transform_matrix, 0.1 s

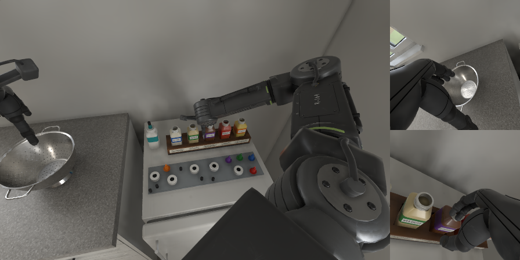R 468 -428 149, 0 0 -100, 57 -82 0, 36, tips 13 15 105, 20 63 105, 5 64 105, -8 34 52, -18 34 47. L 510 31 448, 0 0 -100, -100 0 0, 81, tips 13 10 103, 18 -89 104, 3 -90 105, -11 -90 102, -24 -88 86. Base. Head -42 47. Camera 114 -55 692, 51 -45 -73, -67 -75 0
right matrix: 0.819 0.573 0.001 0.468 0.573 -0.819 -0.001 -0.428 0.000 0.002 -1.000 0.149; gripper: 0.036; thumb: 0.013 0.015 0.105; index: 0.020 0.063 0.105; middle: 0.005 0.064 0.105; ring: -0.008 0.034 0.052; little: -0.018 0.034 0.047
left matrix: 0.001 -1.000 -0.003 0.510 -1.000 -0.001 0.001 0.031 -0.001 0.003 -1.000 0.448; gripper: 0.081; thumb: 0.013 0.010 0.103; index: 0.018 -0.089 0.104; middle: 0.003 -0.090 0.105; ring: -0.011 -0.090 0.102; little: -0.024 -0.088 0.086
base: 0.000 0.000 0.000
head: -0.728 0.819

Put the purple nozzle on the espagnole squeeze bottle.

right matrix: 0.662 0.750 0.001 0.407 0.750 -0.662 0.001 -0.445 0.001 0.000 -1.000 0.113; ring: -0.008 0.034 0.053; little: -0.018 0.034 0.048
left matrix: 0.001 -1.000 -0.003 0.510 -1.000 -0.001 0.002 0.031 -0.002 0.003 -1.000 0.448
head: -0.726 0.818
